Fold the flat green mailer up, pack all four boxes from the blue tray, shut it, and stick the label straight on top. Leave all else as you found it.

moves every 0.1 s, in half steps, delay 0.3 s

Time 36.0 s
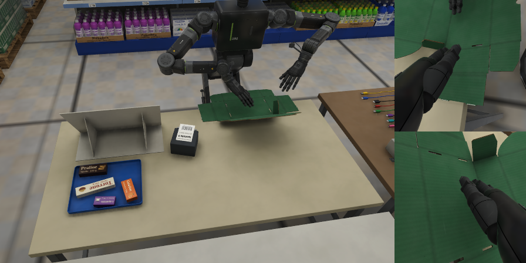C545 R561759573495600502589505455030t555604575i527643597m505653602r483645598l460623585e463712588 L643742596510599511569486571028t555396574i527356597m504349606r483355598l461379588e703683669

R499472498e506498519 L498470501499500498500e498478504
R498456501e507486523 L497454500e497470505
R498448501e507478520 L498448501e498468504
R498446501e507476518 L499446498e498468504
R499454498e507474515 L499454498e497468503
R499462498e506474516 L499460498e497470503
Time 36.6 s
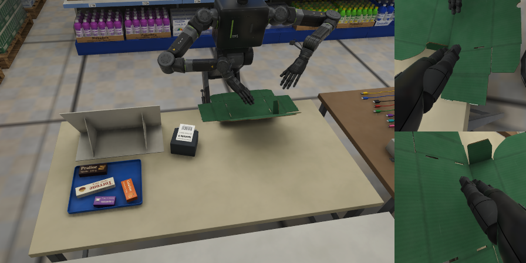C545 R561752572495600502589505455030t555604575i527643597m505653602r483645598l460623585e464709592 L643735597510599510569486571028t555396574i527356597m504349606r483355598l461379588e702678670

R499472498e507478518 L499470498e497474503
R498486501e507494518
Re505504509 L499496498500500500500
hold
hold
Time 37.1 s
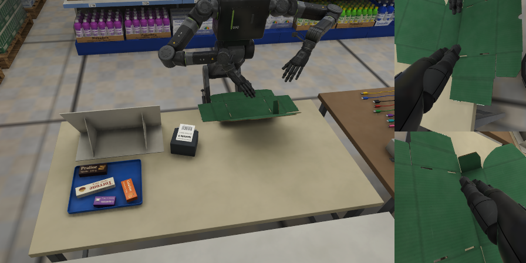C545 R561742572495600502589505455030t555604575i527643597m505653602r483645598l460623585e465704596 L643725596510599510569486571028t555396574i527356597m504349606r483355598l461379588e702670670

hold
hold
B492497504
B479493510
B464488517
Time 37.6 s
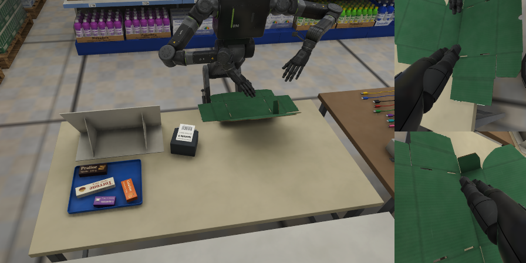C545 R561742573495600502589505455030t555604575i527643597m505653602r483645598l460623585e465704596 L643725596510599510569486571028t555396574i527356597m504349606r483355598l461379588e702671670

B455484521
B453483522
R497498500500500500500 B459485519
B470489514
B486495506
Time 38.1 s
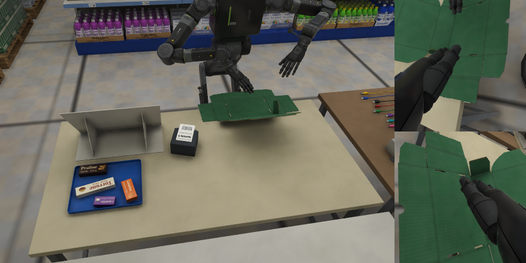C545 R557742587495600502591505460030t555604575i527643597m505653602r483645598l460623585e459704607 L638725615510599510565486575028t555396574i527356597m504349606r483355598l461379588e691670695

hold
hold
hold
hold
hold
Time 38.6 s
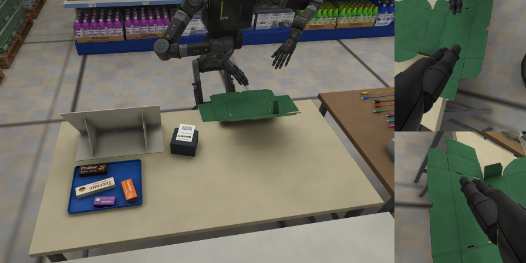C545 R554742596495600502593505463030t555604575i527643597m505653602r483645598l460623585e457704611 L634725626509599511562486577028t555396574i527356597m504349606r483355598l461379588e686672704

hold
hold
hold
hold
Rt509494503i499496504m500499502
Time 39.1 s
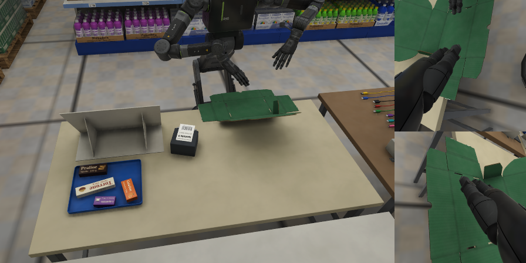C545 R554742596495600502593505463030t555604575i527643597m505653602r483645598l460623585e457704611 L634725627509599511562486577028t555396574i527356597m504349606r483355598l461379588e686671705

Rt523471518i497486514m500489510r501496504l500499501
Rt516441536i495473522m499472519r502485513l503496506
Rt484417545i496472519m499466518r503477517l507489512
Rt446414532i497480512m500469512r503475516l510484515
Rt448445514i499487506m500481505r503483509l508489510
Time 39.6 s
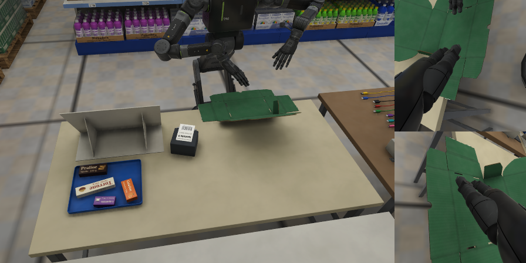C545 R554742596495600502593505463037t572588584i525635606m505646609r483642600l460622586e457704611 L634725627509599511562486577028t555396574i527356597m504349606r483355598l461379588e686671705

Rt468468500m500489502r502485506
Rt490487497l502496503
R500496497t492494498l501498501 L496502501
R504474480500496500500t494498499 L478526514500496500500
R513454457499492498500 L455554528500490500500
